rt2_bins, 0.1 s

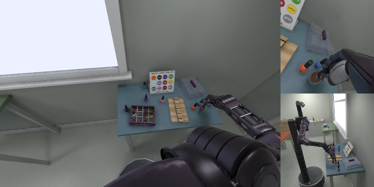R 246 -585 112, 0 1 -100, 67 -74 0, 10, tips 13 29 104, 19 51 105, 5 51 106, -8 34 51, -18 33 46. Base. Camera 115 -38 719, 54 -27 -80, -46 -89 0

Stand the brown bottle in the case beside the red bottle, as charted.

0 132 141 138 128 128 138 255 128 128 128 128 128 128 128 127 128 128 128 128 128 128 128 128 128 128
